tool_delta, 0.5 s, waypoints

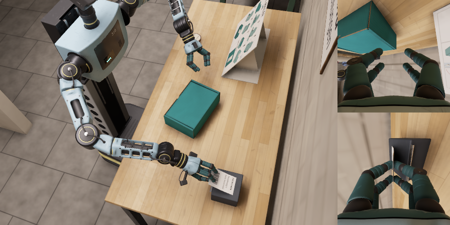R 57 1198 454, 82 50 -26, -48 86 16, 0, tips 19 -6 130, 19 5 129, -19 5 129, -19 -7 130. L 44 1168 1011, 38 66 -65, 86 1 52, 44, tips 18 30 131, 19 -30 131, -19 -30 131, -19 30 131. Base. Camera 2119, -9 84 54, 99 10 0

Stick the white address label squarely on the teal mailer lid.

R499423473500500500501t500511495i500486493m500487494r500517491 L500500500500500500501t500500500i500500500m500500500r500500500 B500500500
